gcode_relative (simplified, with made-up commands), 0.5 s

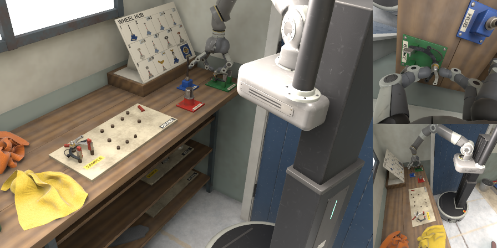R 670 -234 66, 0 0 -100, 86 52 1, 16, tips 0 -21 158, 30 124 157, 0 18 161, -30 124 158. Base. Camera -490 849 768, 66 -52 -54, -61 -80 2

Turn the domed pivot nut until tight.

G91 G1 X0.2 Y0.5 Z-5.9 A0.0 B0.0 C8.3 S5.3
M100 (thumb) 0.0 2.7 -0.1
M100 (middle) 0.0 -5.2 -0.8
